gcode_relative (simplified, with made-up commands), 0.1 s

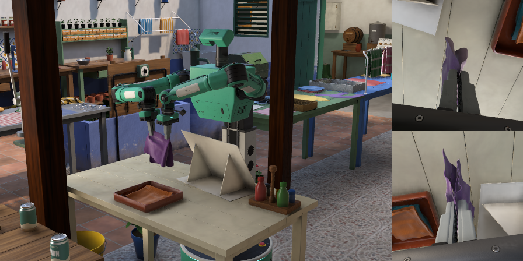R 532 -91 251, 0 13 -99, -100 3 1, 3. L 540 26 252, -1 -6 -100, 100 -4 -1, 3. Base. Camera 2335 1738 887, -74 -63 -24, -65 76 -1

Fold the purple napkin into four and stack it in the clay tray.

T1 G91 G1 X0.0 Y0.0 Z0.0 A0.0 B0.0 C0.0 S2.5
T2 G91 G1 X0.0 Y0.0 Z0.0 A0.0 B0.0 C0.0 S5.6
M100 (base) 12.6 22.1 0.0
